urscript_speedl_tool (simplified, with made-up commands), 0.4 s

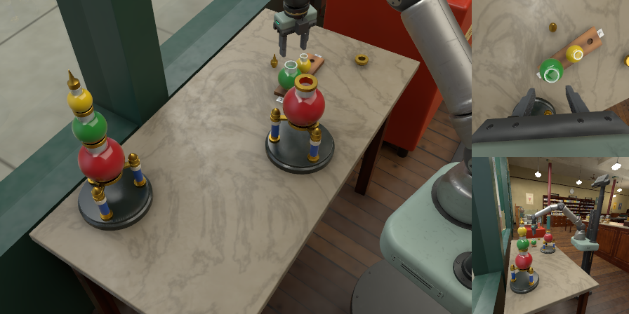R 139 909 1157, 0 100 -1, 90 0 45, 57. Base. Camera 1085, -2 77 64, 100 3 0

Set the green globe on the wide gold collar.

speedl(in_tool([0.024, 0.010, 0.093, 0.00, 0.00, 0.00]), a=5)
rq_move(123)
set_base([0.000, 0.000, 0.000])
